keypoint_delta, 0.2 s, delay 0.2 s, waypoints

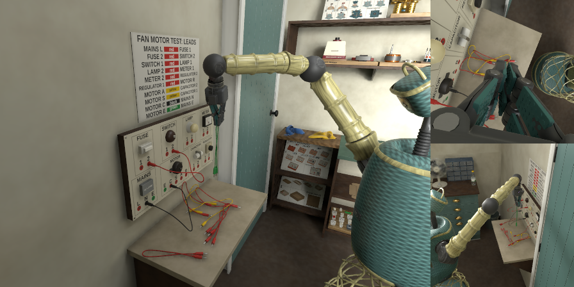R 20 277 1052, 10 96 25, 92 1 -39, 3. Base. Camera 1500, 1 34 94, 100 -2 0

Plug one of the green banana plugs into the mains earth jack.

R500501499496501501504501498 B500500500
